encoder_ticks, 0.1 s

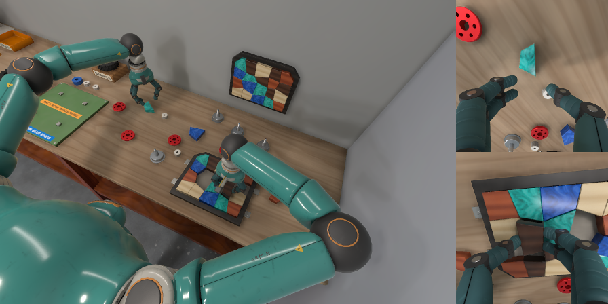R joints 116 80 -95 123 100 -74 -24, 419 -224 935, 2 1 -100, 3 100 1, 29, tips 0 -24 145, 12 23 147, -12 22 146. L joints 113 54 -90 58 -73 86 -11, 634 250 963, 0 -1 -100, 79 -62 1, 42, tips 0 30 145, 12 -30 146, -12 -29 146. Torso joints 436. Base. Camera 95 -315 1610, 55 18 -81, 41 -91 7
3368,2957,967,3443,3190,1203,1776,29,0,-24,145,12,23,147,-12,22,146,3329,2659,1020,2709,1217,3026,1922,42,0,30,145,12,-30,146,-12,-29,146,436,0,0,2048

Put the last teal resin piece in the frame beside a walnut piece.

3368,2957,967,3443,3190,1203,1776,14,0,-14,142,12,13,144,-12,14,143,3308,2639,1021,2627,1211,3023,1856,42,0,30,145,12,-29,146,-12,-29,146,436,0,0,2048
